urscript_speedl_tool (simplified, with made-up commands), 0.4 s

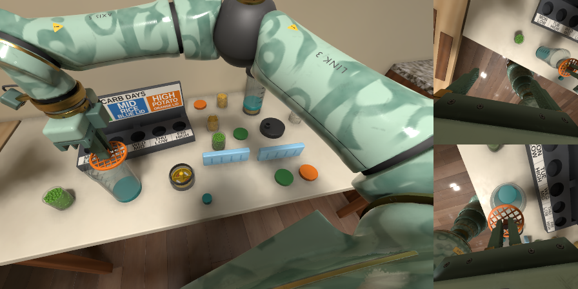R -247 312 235, -1 100 0, -19 0 98, 11. L -465 175 98, 0 100 0, 90 0 44, 110. Base. Head -26 51. Camera 530, 0 78 63, 100 0 0

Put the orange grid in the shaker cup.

right: speedl(in_tool([0.072, 0.031, 0.026, -0.01, -0.03, 0.00]), a=5)
right: rq_move(254)
left: speedl(in_tool([0.000, 0.000, 0.000, 0.00, 0.00, 0.00]), a=5)
left: rq_move(0)
set_base([0.000, 0.000, 0.000])
set_head([0.00, 0.00])
